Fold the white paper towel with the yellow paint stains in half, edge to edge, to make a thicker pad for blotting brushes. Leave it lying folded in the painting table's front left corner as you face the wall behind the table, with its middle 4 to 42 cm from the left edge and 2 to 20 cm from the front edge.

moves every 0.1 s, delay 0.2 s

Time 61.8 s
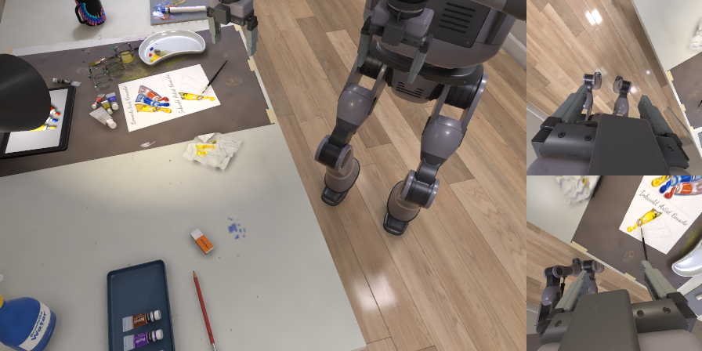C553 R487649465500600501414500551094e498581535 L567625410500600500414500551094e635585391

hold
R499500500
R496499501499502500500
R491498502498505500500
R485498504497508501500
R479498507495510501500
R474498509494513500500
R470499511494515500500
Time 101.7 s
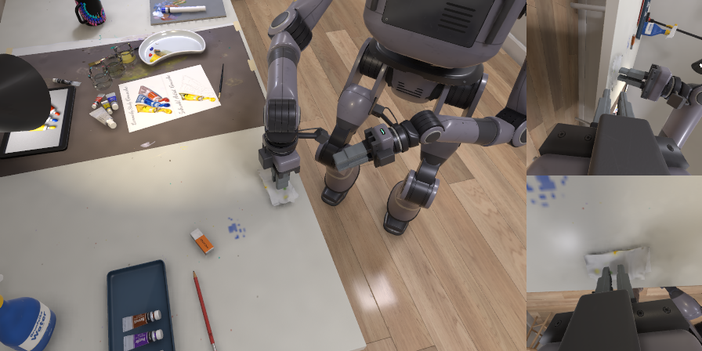C553 R515685385500600500462500593014e521635457 L548679393408531477470405493016e665681424

hold
R500500500
hold
R500497500500500500540 L500500500500500500540
R500485500500500500540 L500500500500500500540
R500471500500500500540 L500500500500500500540
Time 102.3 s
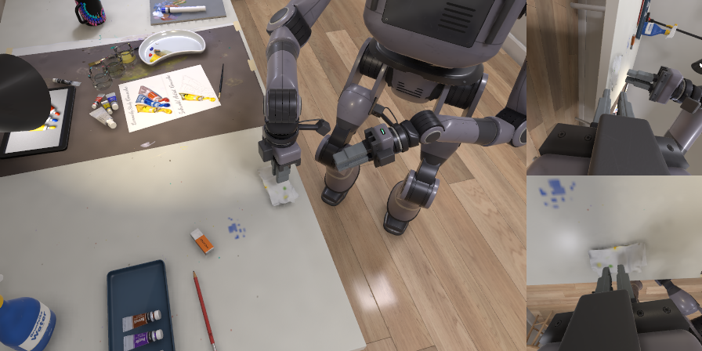C553 R515680385500600500462500593014e521632457 L548679393408531477470405493016e665681424

R500466500500500500540 L500500500500500500540
R500467500500500500540 L500500500500500500540
R500472500500500500540 L500500500500500500538
R501478500
R500488500
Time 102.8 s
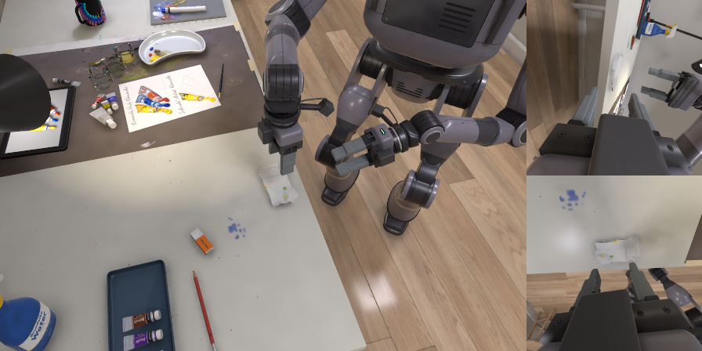C553 R514663385500600500462500593054e520625456 L548679393408531477470405493056e665681424

R500496500
hold
hold
hold
hold
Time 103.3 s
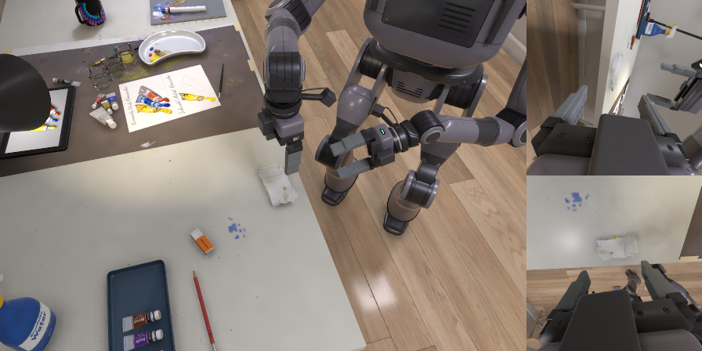C553 R515660385500600500462500593094e520623455 L548679393408531477470405493094e665681424

hold
hold
hold
hold
hold
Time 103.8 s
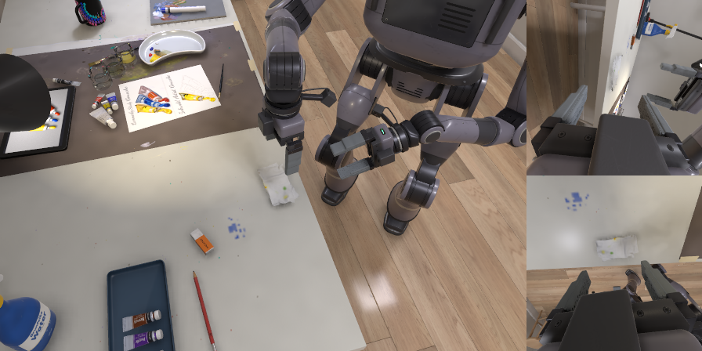C553 R515660385500600500462500593094e520623455 L548679393408531477470405493094e665681424

done
